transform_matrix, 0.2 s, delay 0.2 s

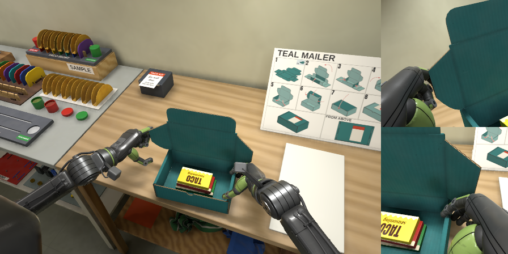R 517 -109 916, -1 62 -78, 100 -4 -5, 72, tips 15 5 125, 23 88 126, 0 94 125, -13 90 122, -28 90 109. L 540 147 958, 53 -44 -73, -81 0 -59, 41, tips 15 -9 118, 16 -85 119, 6 -44 74, -10 -40 66, -21 -39 60. Base. Camera 80 -206 1580, 65 31 -69, 37 -93 -7
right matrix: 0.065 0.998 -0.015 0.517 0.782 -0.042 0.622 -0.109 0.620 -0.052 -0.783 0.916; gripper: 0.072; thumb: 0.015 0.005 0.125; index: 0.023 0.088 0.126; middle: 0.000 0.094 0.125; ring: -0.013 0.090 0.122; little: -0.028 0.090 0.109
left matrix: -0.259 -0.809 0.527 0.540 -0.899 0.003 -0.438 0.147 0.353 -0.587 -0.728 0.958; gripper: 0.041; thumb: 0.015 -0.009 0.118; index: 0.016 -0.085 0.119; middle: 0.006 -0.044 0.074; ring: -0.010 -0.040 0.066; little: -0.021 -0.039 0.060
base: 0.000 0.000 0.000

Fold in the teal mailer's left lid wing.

right matrix: 0.060 0.998 -0.029 0.514 0.776 -0.029 0.630 -0.108 0.627 -0.060 -0.776 0.926; gripper: 0.066; thumb: 0.015 0.004 0.125; index: 0.019 0.095 0.125; middle: 0.009 0.077 0.124; little: -0.028 0.091 0.108
left matrix: -0.260 -0.911 0.320 0.549 -0.844 0.053 -0.534 0.156 0.469 -0.408 -0.783 0.959; gripper: 0.040; thumb: 0.015 -0.008 0.118; index: 0.016 -0.084 0.119; middle: 0.006 -0.044 0.075; ring: -0.010 -0.040 0.067
